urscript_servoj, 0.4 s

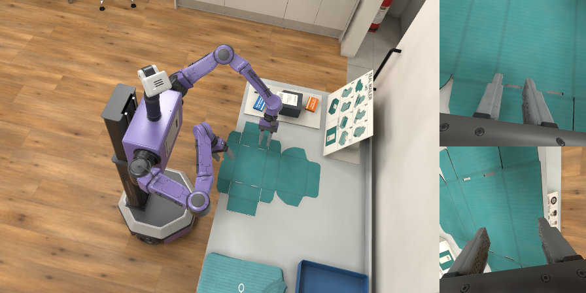R joints 93 22 96 129 -71 -129 57, 390 2 76, 56 1 -83, -83 -4 -56, 70. L joints 133 31 27 89 10 -61 110, 561 156 54, 1 -58 -82, -100 -2 0, 30. Torso joints 663. Base. Camera 480 -900 1630, -7 52 -85, 97 24 7
servoj([1.6167, 0.3797, 1.6730, 2.2600, -1.2369, -2.2453, 0.9955]) # right
rq_move(65) # right
servoj([2.3282, 0.5440, 0.4709, 1.5447, 0.1742, -1.0677, 1.9224]) # left
rq_move(173) # left
set_torso([0.663])
set_base([0.000, 0.000, 0.0000])

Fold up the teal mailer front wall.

servoj([1.6176, 0.3704, 1.6622, 2.2627, -1.2430, -2.2377, 1.0216]) # right
servoj([2.3233, 0.5354, 0.4732, 1.5436, 0.1746, -1.0627, 1.9252]) # left
set_base([0.000, 0.000, 0.0001])
